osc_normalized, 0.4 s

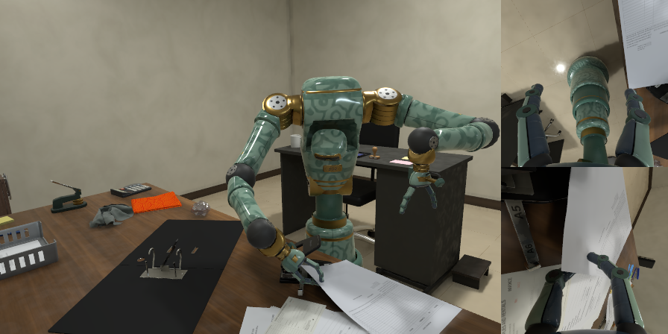R 453 -92 793, 2 72 -69, 2 69 72, 0, tips 0 -2 98, 0 8 98. L 314 181 913, 0 0 -100, 34 -94 0, 83, tips 0 50 96, 0 -49 97. Camera 1182 -169 1241, -97 -8 -23, -7 100 -6

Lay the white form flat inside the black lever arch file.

[0.077, 0.063, 0.100, 0.017, 0.003, -0.030, 1.00, 0.000, 0.081, -0.059, 0.000, -0.110, -0.077, 0.000, 0.000, 0.000, 0.000, 0.000, 0.000, -1.00, 0.000, 0.000, 0.000, 0.000, 0.000, 0.000]
